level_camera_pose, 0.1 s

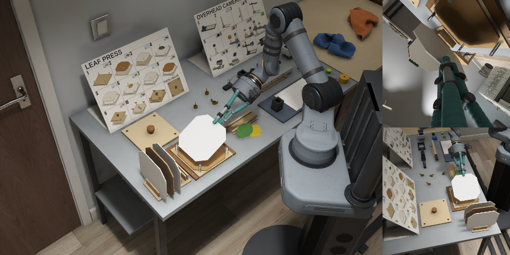R 105 1125 1146, -68 46 -57, 36 89 30, 6. Base. Camera 2057, 1 71 71, 100 -1 0
R526781537432546443536589530006 B500500500

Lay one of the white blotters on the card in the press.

R528784539430539440530592525000
